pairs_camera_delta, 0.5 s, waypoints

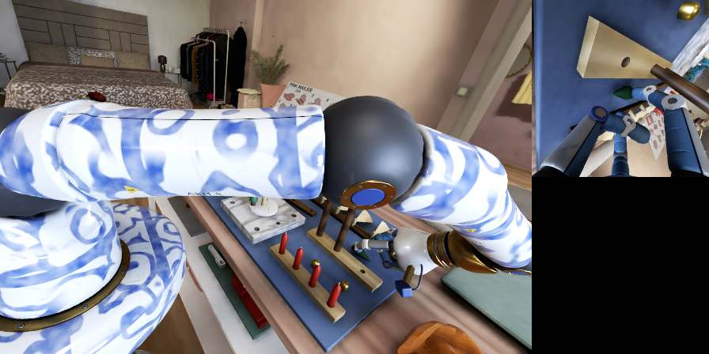R 239 173 556, -45 29 84, -25 -95 19, 41, tips 0 29 102, 24 14 146, -25 14 147. Base. Camera 408, 14 -87 -47

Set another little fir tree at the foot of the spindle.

position x=+19 y=-6 z=+9 rotation rx=+0.0 ry=+0.1 rz=+0.0 grip=-1 thumb thumb_x=+0 thumb_y=+0 thumb_z=-1 index index_x=+0 index_y=+0 index_z=+0 middle middle_x=+0 middle_y=+0 middle_z=+0
